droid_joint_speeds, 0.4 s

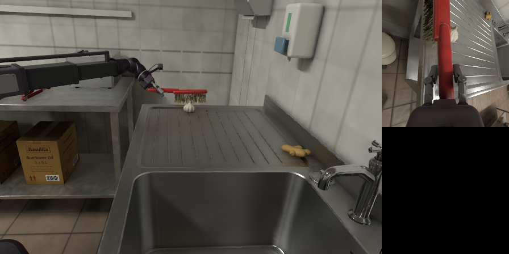R joints 3 163 163 -54 -75 32, 898 -197 68, 21 -79 -57, -55 -58 60, 29. Torso joints 574. Camera 70 -1071 420, 71 58 -40, 65 -76 4

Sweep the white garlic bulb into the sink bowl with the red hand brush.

[0.02, -0.004, -0.004, 0.01, -0.01, -0.01, 1.00, 0.000]
